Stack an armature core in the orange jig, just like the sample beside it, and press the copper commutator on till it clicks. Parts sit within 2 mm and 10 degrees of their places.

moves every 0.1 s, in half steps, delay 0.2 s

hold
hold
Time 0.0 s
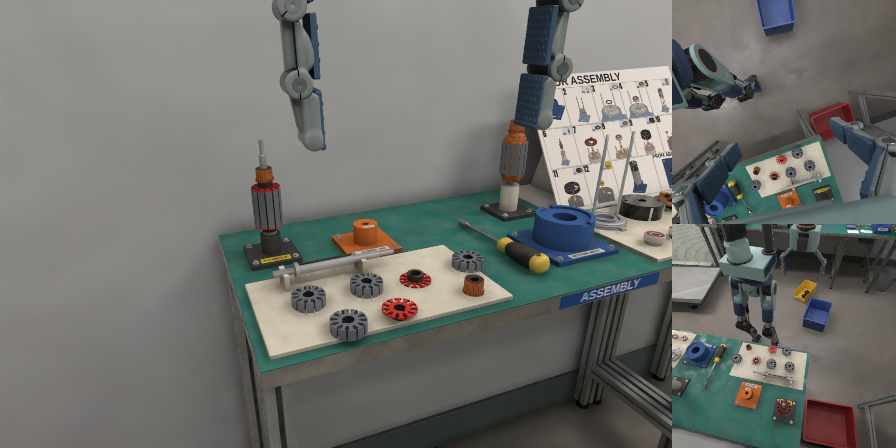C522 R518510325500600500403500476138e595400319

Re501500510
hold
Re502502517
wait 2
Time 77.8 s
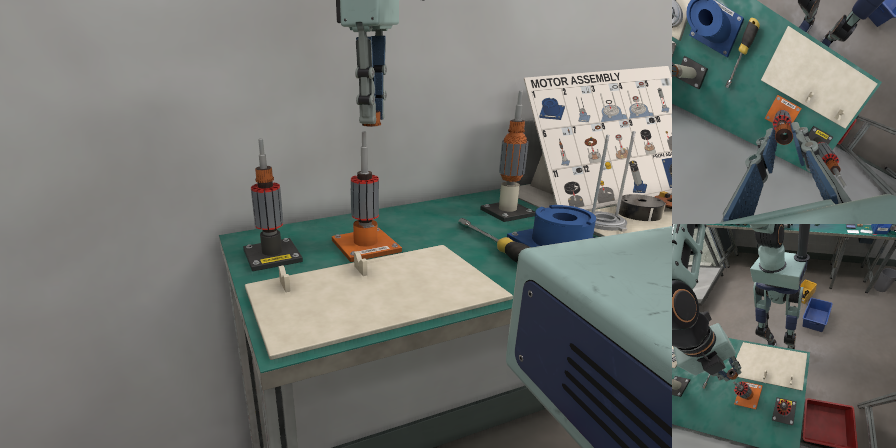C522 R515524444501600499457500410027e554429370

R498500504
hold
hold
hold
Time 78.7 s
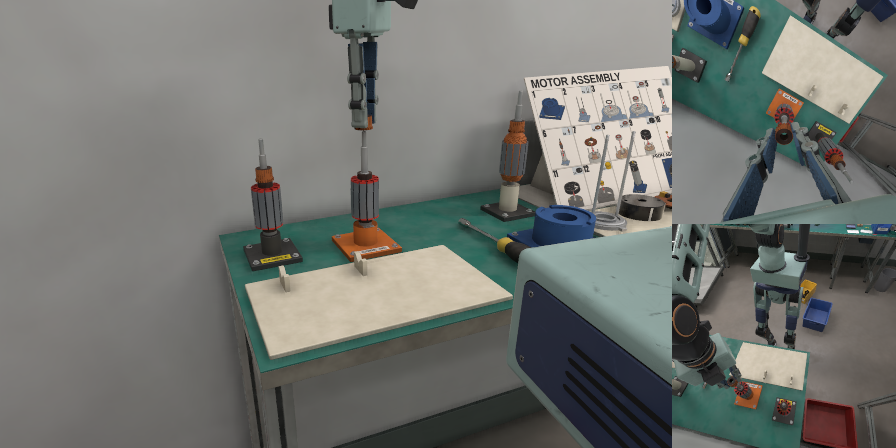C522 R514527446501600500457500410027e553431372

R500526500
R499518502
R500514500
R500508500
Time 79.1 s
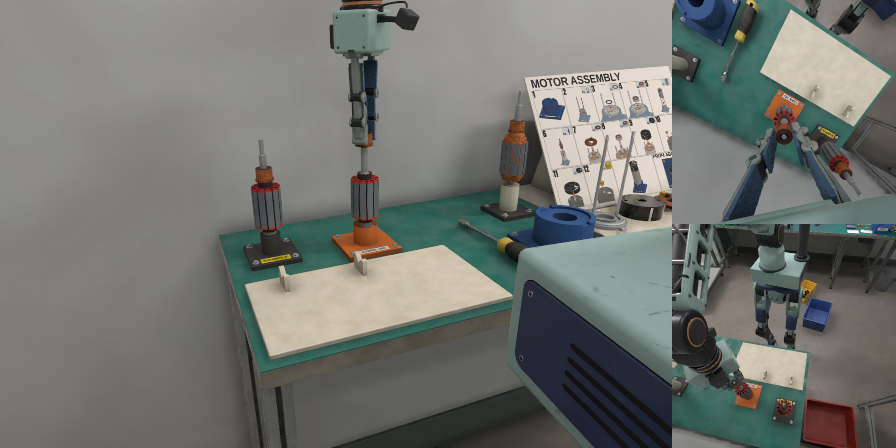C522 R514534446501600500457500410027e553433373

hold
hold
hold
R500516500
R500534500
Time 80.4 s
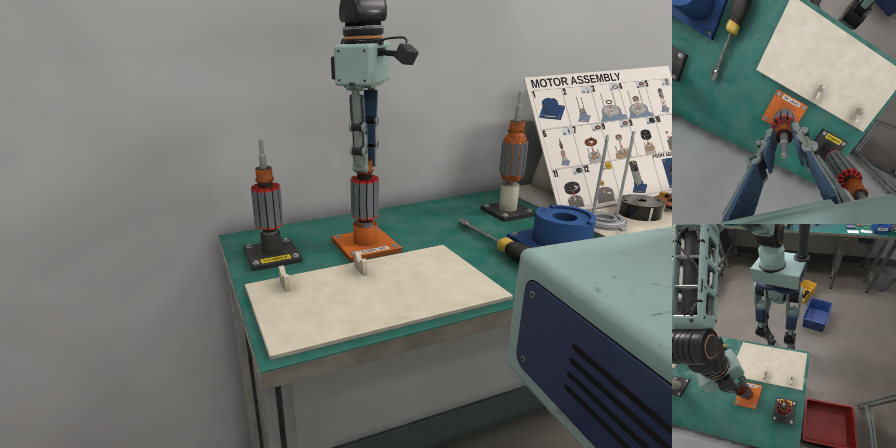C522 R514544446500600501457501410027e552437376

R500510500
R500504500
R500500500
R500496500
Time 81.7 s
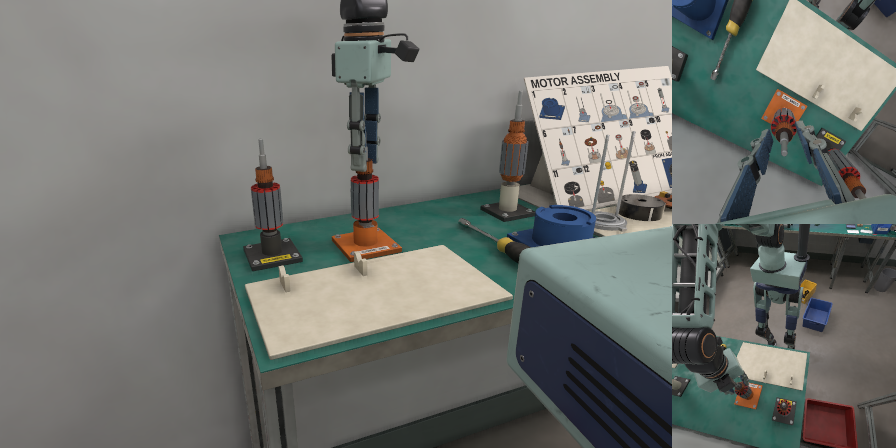C522 R514543446500600500457500410044e552437375

hold
hold
R500480500
R500456500
R500430500
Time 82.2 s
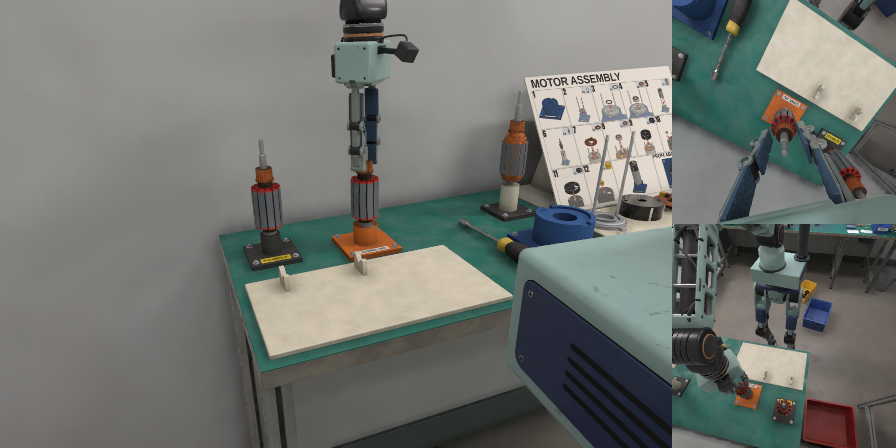C522 R514543446500600500457500410044e552436375

R506418497
R530428482
R557446467
R576466457
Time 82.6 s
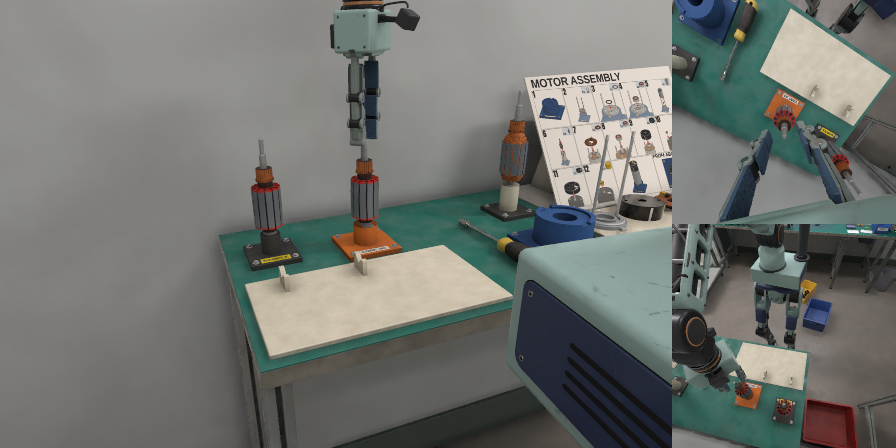C522 R515528445500600500457500410044e555429370

R579478457
R566486463
R550490471
R533494482
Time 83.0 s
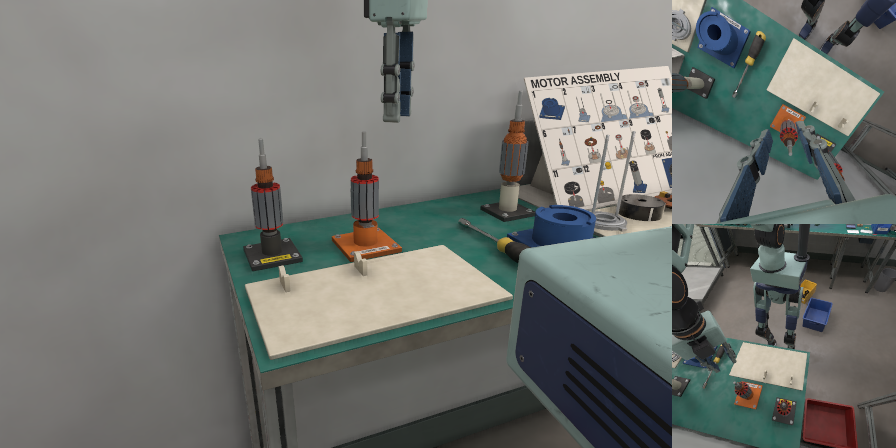C522 R532521436500600501457500410044e564417360

R519496490
R509498496
hold
hold
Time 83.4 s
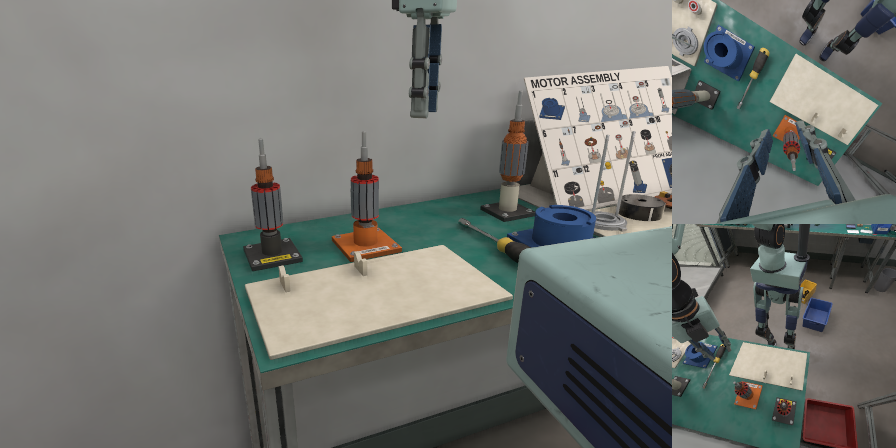C522 R537520433500600500457500410044e567415357

hold
hold
hold
hold
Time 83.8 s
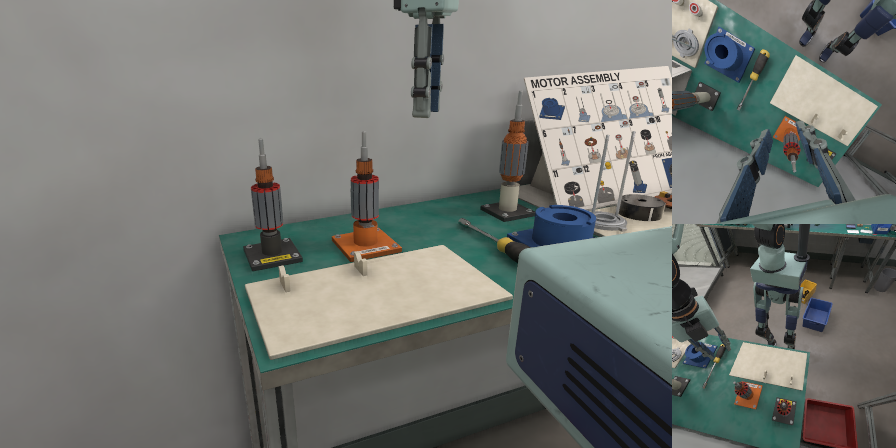C522 R537520433500600500457500410044e567415357

hold
hold
hold
hold
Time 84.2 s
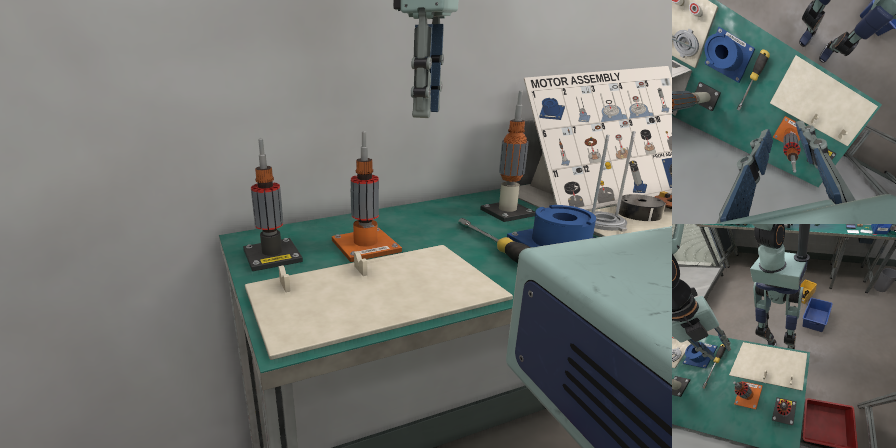C522 R537520433500600500457500410044e567415358

done
